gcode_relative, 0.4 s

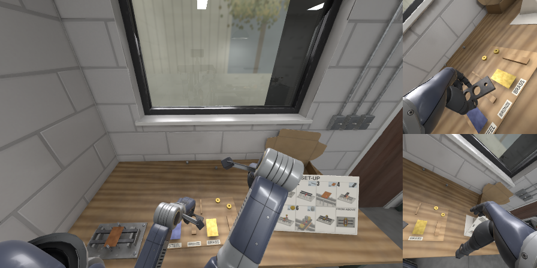R 466 -39 398, 0 0 -100, 100 0 0, 96, tips 15 -12 123, 21 106 124, 4 106 125, -13 107 122, -28 104 102. L 431 189 150, 2 -1 -100, -100 3 -2, 19, tips 15 -24 124, 16 -71 125, 6 -45 63, -10 -43 56, -22 -42 51. Base. Camera 119 30 802, 82 27 -51, 31 -95 0

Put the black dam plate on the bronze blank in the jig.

T2 G91 G1 X-41.7 Y94.7 Z0.0 A0.0 B0.2 C30.9 S3.6
